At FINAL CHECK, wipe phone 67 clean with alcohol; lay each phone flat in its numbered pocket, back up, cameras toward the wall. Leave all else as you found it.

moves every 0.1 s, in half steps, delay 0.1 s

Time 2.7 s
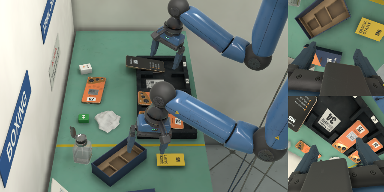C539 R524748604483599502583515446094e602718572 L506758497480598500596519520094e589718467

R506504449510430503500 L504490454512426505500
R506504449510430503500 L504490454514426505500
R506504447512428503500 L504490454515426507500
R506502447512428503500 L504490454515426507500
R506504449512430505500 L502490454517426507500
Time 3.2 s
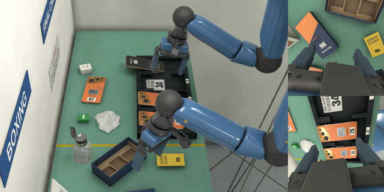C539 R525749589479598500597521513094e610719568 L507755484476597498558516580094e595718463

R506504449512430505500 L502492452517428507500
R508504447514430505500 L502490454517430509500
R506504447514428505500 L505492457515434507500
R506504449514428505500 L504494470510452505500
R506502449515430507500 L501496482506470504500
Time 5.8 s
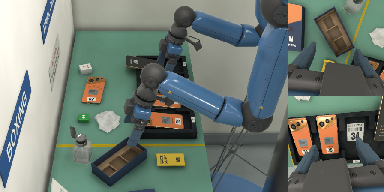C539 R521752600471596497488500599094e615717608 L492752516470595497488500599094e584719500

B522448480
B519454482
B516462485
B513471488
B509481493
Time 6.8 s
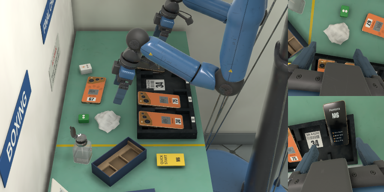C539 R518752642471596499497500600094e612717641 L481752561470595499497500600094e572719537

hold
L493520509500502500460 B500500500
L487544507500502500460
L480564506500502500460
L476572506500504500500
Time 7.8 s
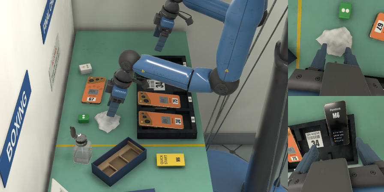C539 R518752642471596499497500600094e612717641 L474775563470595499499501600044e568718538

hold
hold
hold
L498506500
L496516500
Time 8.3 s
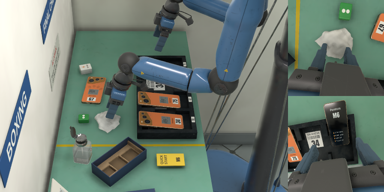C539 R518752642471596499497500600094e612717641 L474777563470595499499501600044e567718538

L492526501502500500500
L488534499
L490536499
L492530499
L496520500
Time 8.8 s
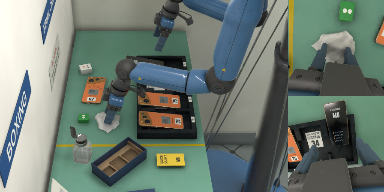C539 R518752642471596499497500600094e612717641 L471784563470595500499500600044e565718539

L500512500
L502506500
L500502500
hold
hold
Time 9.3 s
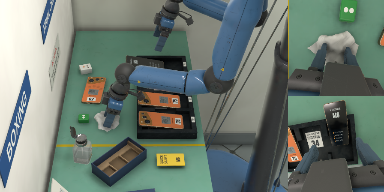C539 R518752642471596499497500600094e612717641 L471787563470595500499500600044e564718539

L500504500500500498490
L500506500500500498490
L500506500500500500490
hold
L500506500502500500490
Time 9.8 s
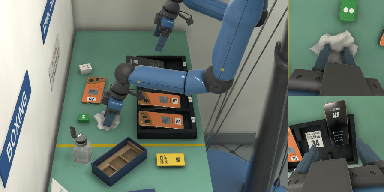C539 R518752642471596499497500600094e612717641 L471788563470595500499500600034e563718540

L500506500502500500490
L502506500500500500490
L502506500500500498490
L502506500500500498490
L500504500500500500490
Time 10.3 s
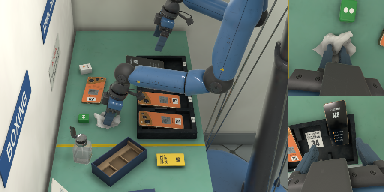C539 R518752642471596499497500600094e612717641 L471788563470595500499500600015e563718539

L500490500500500500492
L500470500500500500492
L500444498500500500493
L500428496
L497424488500500500495
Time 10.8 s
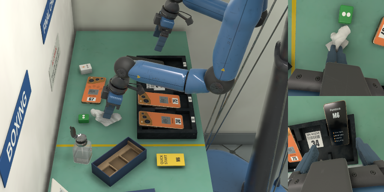C539 R518752642471596499497500600094e612718641 L471779562470595500499500600005e564718539

L492428477
L485436465500500498500
L480442453
L477448440500502498500
L474452430500502498500
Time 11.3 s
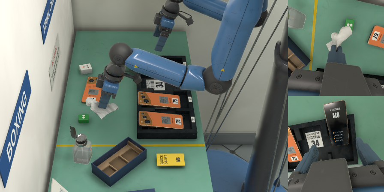C539 R518752642471596499497500600094e612717641 L468762555471596500499500600002e562718539

L472456424500500498500
L470458420500500498500
L469458418500502496500
L472458420
L472460424498500498500
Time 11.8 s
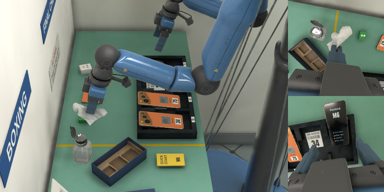C539 R518752642471596499497500600094e612717641 L460749534473596501501499600002e552716536

L475464432498500498500
L482472449
L489482469
L495492486
hold
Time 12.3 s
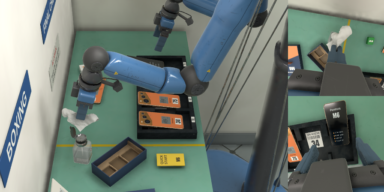C539 R518752642471596499497500600094e612717641 L454741517474597501501500600002e542713531

hold
hold
hold
hold
L500516500
L500534500
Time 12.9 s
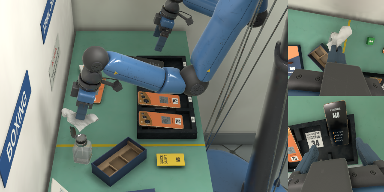C539 R518752642471596499497500600094e612717641 L454741517474597500501500600002e542713531

L502552500
L502566500
L500568500
L500560500
L500546500
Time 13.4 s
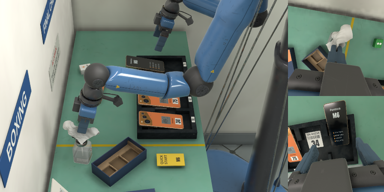C539 R518752642471596499497500600094e612717641 L454757517474597501501500600002e546714531

L500532500
L500522500
L500516500
L500512500
hold
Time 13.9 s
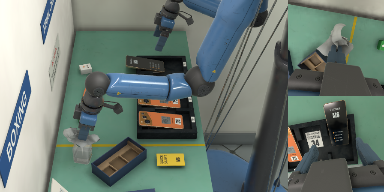C539 R518752642471596499497500600094e612717641 L454763517474597500501500600002e547715532

hold
hold
hold
L500496500
L498474500
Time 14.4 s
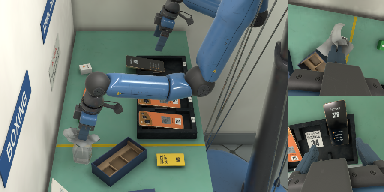C539 R518752642471596499497500600094e612717641 L454763517474597500501500600002e547715532

L498446498
L500422500
L500416506
L499424514
L497444536500502500500
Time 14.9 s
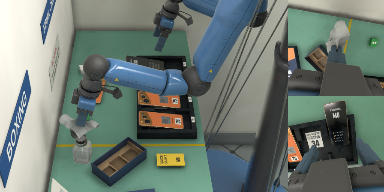C539 R518752642471596499497500600094e612718641 L454746518474597500501500600002e544714531

L493464561
L490482581500502502500
L492496595
L492506597502504502500
L492512597502504502500
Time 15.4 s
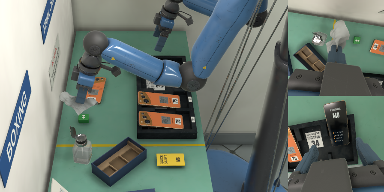C539 R518752642471596499497500600094e612717641 L452739535473596500502500600002e542713536

L492520595500504504500
L492526595
L492530595502502502500
L489530593502504502500
L489530593500504504500
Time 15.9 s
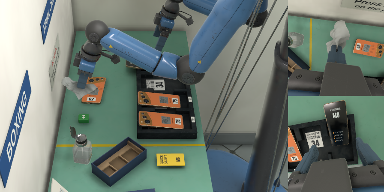C539 R518752642471596499497500600094e612717641 L449746565471596502506500600002e541712544

L491530593
L493530593502504502500
L492530595502504502500
L492530595500504504500
L491530593
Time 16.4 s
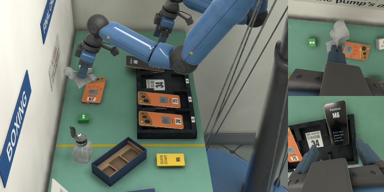C539 R518752642471596499497500600094e612717641 L447754588469595503508500600002e537709553

L493534587502502502500
L492538577502502502500
L494546557
L497554536500502502500
L499552516
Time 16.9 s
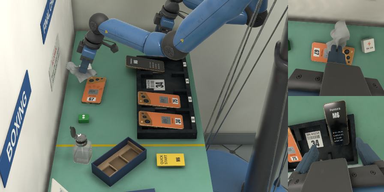C539 R518752642471596499497500600094e612717641 L445767611467595503510500599002e530703565

L500540502
L500522498
hold
hold
hold
hold
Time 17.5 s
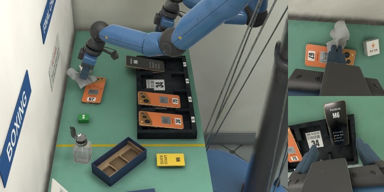C539 R518752642471596499497500600094e612717641 L444774612467594504511500599002e529701567

L500512500
L500526500
L500538500
L500546500
L498540500
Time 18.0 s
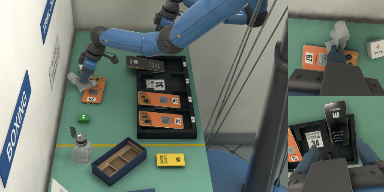C539 R518752642471596499497500600094e612717641 L445779612467594503511500599002e527700568

L502528502
L514512505502502500500
L531504506
L543504505
L546504500
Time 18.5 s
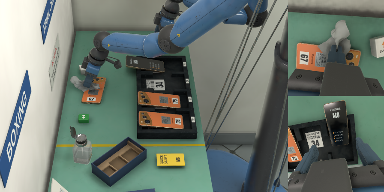C539 R518752642471596499497500600094e612717641 L448785613467594505512499599002e527700568

L545504490
L543504481
L534506473
L524506472
L505506492
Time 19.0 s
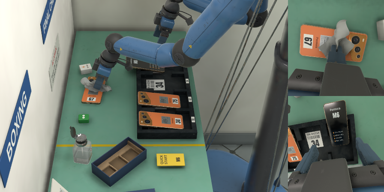C539 R518752642471596499497500600094e612717641 L458785610466594505512499599002e539708562

L487506515
L474504524
L464504523
L457504513
L456504501
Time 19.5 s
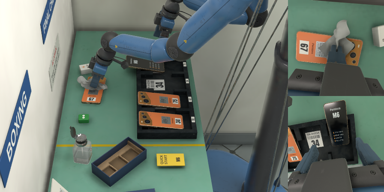C539 R518752642471596499497500600094e612717641 L453785614467594504512500599002e534705565

L459504493
L469504490
L496504496
L520506504
L539504505
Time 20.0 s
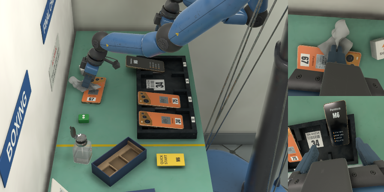C539 R518752642471596499497500600094e612717641 L446785613467594505512499599002e526698569

L548504500
L547504490
L542504479
L534506471
L524506472
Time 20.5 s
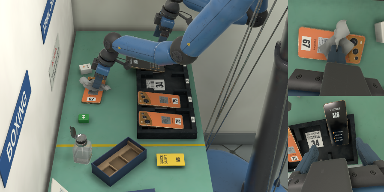C539 R518752642471596499497500600094e612717641 L457785611467594505512499599002e537707563

L515506481
hold
hold
hold
L502486498
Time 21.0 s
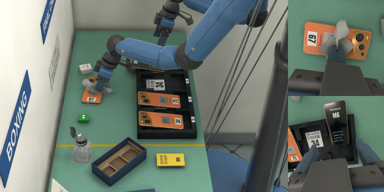C539 R518752642471596499497500600094e612717641 L460785608467594505512499599002e541710560

L502464496
L500438494
L503426490500498500500
L508430477
L509442461498496498500
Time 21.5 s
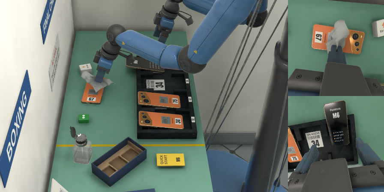C539 R518752642471596499497500600094e612718641 L460774607467594505511499599002e544711557

L513458441498494498500
L516472426500494498500
L521486410500494498500
L524494402500492498500
L524502402500492498500
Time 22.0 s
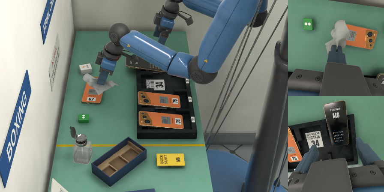C539 R518752642471596499497500600094e612717641 L465763587468595503506499600002e552715548

L521508408498492498500
L518520424498494498500
L515534439498496498500
L511552457500496498500
L506564473
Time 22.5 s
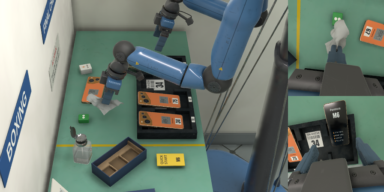C539 R518752642471596499497500600094e612717641 L470769565470595500500500600002e563718540

L503570486
L502570496
L502552500
L500532500
L500516500
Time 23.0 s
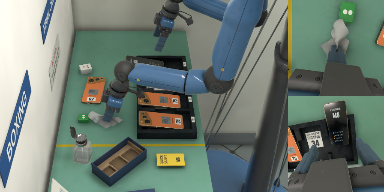C539 R518752642471596499497500600094e612717641 L471785562470596500499500600002e564718539

hold
hold
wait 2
R488512501500500502494 L500498500500500500540
R476526504500500504500 L500496500500500500540
R460542507498500506500 L500496500500500500540
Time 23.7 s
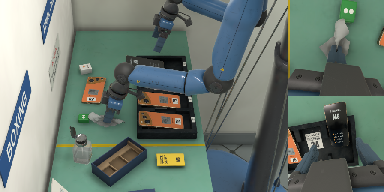C539 R516754642470595499497500600094e612718641 L471787562470595500499499600002e563718539

R446554508499502508500 L500496500500500500540
R442556509501502510500 L500488500500500500540
R448552508501500508500 L502476500500500500540
R464536505500500506500 L502456500500498500540
R480522504 L506442500500498500540
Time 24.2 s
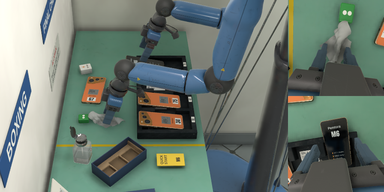C539 R503768644464593499498500600088e605718641 L471782562470596500499499600044e564718539

R492510501 L516442499500500502535
R498502500498500502500 L530452496
L548468494
L564482493498498502500
L578496492498498504500
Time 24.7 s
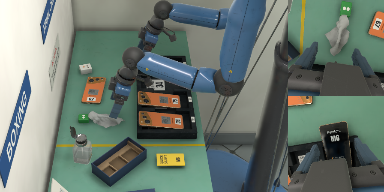C539 R501770644462592499498501600088e603719641 L477770562469595500499499600086e571719537

L587502489500498504500
L591504489
L589506489500498502500
L585506489500498504500
L578506492
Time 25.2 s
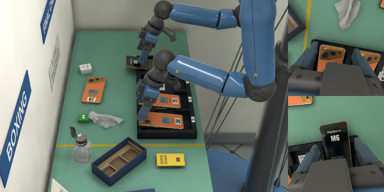C539 R501770644462592499498501600088e603718641 L503770559466594499497500600086e594716527

L556504494500500502500
L532502495
L514502499
hold
L500500500
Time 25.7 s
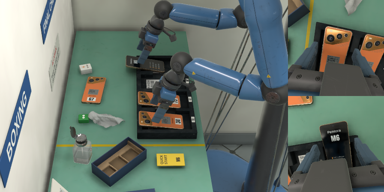C539 R501770644462592499498501600088e603718641 L514771557464593499496500600086e605711519

hold
L500500500
R498508498 L494504500
R494518498502500500500 L486510499
R488528499 L474518500
R486532499 L466524499
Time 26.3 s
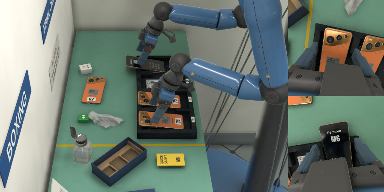C539 R500772644462593499498500600088e602719641 L513772557465593499496500600086e604712520

R488526501 L464524499
R494516500 L468522501
R498508500 L481512508
L491502513
L499498510
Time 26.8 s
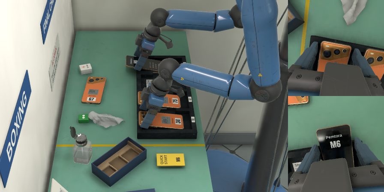C539 R498778644462593499498500600088e600719641 L504778558465594499496500600086e597715525

hold
L512500499
L526500496
L546500498
L562500501
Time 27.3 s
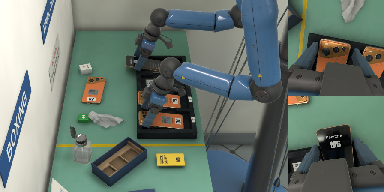C539 R498778644462593499498500600088e600719641 L506778559465594499496500600086e599714524

L556508502
L540516501
L526514502
L514508501
L506504500
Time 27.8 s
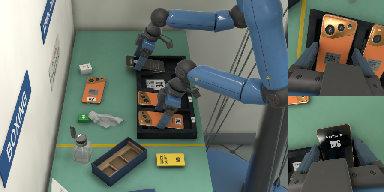C539 R498778644462593499498500600088e600719641 L519780559464593499496500600087e604710514

hold
hold
R500498500500502500460 L500500500500500500460
R500498500500502500460 L500500500500500500460
R500500500500500500460 L500500500500500500460
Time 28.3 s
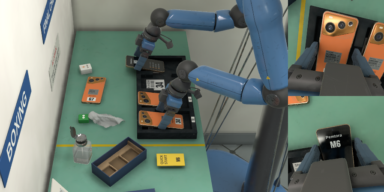C539 R498778644462593500499500600088e600719641 L520781559465594499496500600086e604710514

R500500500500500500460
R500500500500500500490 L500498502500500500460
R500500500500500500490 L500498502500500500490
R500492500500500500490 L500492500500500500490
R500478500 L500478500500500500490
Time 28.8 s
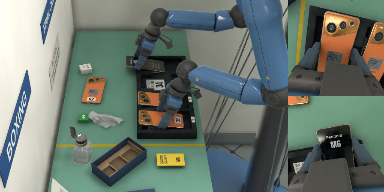C539 R498778644462593500499500600078e600719641 L520781559465594499496500600078e604710514

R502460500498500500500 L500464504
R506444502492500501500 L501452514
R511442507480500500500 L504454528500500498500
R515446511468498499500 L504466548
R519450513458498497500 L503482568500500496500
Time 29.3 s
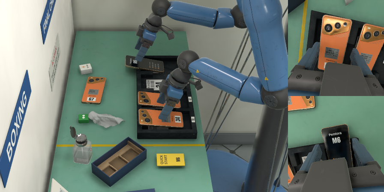C539 R499766644462592493499508600078e601719641 L521771562465594499496500600078e602710512

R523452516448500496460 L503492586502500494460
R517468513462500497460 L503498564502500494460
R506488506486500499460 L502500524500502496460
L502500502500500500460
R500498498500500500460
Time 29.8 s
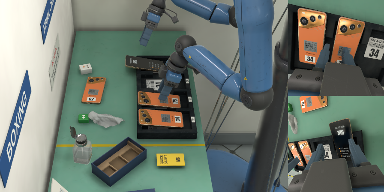C539 R503757648464585463498540592061e599719641 L521769578468595499497500600032e589715516

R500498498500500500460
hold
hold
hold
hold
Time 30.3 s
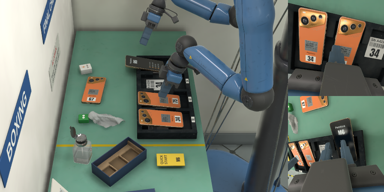C539 R504757647464585462498540592024e598719641 L522769578468595499496500600000e589715515

hold
R500506496506500500540 L501502490502500500540
R498514496514500497540 L502502478504500498540
R496522494520498494540 L501504466504500496540
R493528493526498494540 L501506458506498496540
